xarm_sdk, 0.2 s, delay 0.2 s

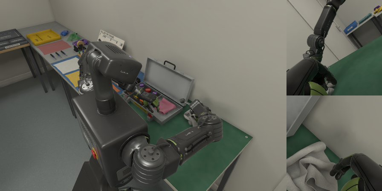R 638 49 55, 9 1 -100, 97 24 9, 45, tips 15 17 125, 23 77 126, 7 76 125, -10 40 66, -21 39 59. L 396 210 126, 22 -45 -86, -36 78 -50, 19, tips 15 -23 124, 15 -70 126, 7 -44 74, -10 -40 66, -21 -39 60. Base. Camera -142 -480 937, 43 66 -62, 83 -56 -2
right.set_servo_cartesian([638.4, 49.4, 54.6, 175.1, 0.6, 103.8])
right.set_gripper_position(394)
right.move_thumb(15.0, 17.1, 124.6)
right.move_index(23.2, 76.8, 126.0)
right.move_middle(6.5, 76.4, 125.3)
right.move_ring(-9.8, 39.7, 66.4)
right.move_little(-21.4, 38.8, 59.4)
left.set_servo_cartesian([395.8, 210.5, 125.9, -149.8, 0.4, -155.0])
left.set_gripper_position(164)
left.move_thumb(14.7, -23.4, 124.4)
left.move_index(15.3, -70.1, 125.6)
left.move_middle(6.7, -43.7, 74.0)
left.move_ring(-9.7, -40.5, 65.8)
left.move_little(-21.0, -38.7, 60.0)
base.move(0.0, 0.0, 0.0)

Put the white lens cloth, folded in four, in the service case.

right.set_servo_cartesian([639.8, 50.2, 35.3, 174.9, 0.6, 103.7])
right.set_gripper_position(395)
right.move_thumb(15.1, 16.8, 124.6)
right.move_index(23.2, 77.0, 126.0)
right.move_middle(6.5, 77.2, 125.9)
right.move_ring(-9.8, 39.8, 66.6)
right.move_little(-20.8, 38.9, 58.6)
left.set_servo_cartesian([395.7, 210.6, 125.9, -149.8, 0.3, -155.0])
left.set_gripper_position(159)
left.move_thumb(14.9, -23.4, 124.2)
left.move_index(14.7, -69.9, 125.4)
left.move_middle(6.7, -43.6, 73.4)
left.move_ring(-9.7, -40.5, 65.4)
left.move_little(-20.8, -38.6, 60.0)
base.move(0.2, 0.2, 0.0)
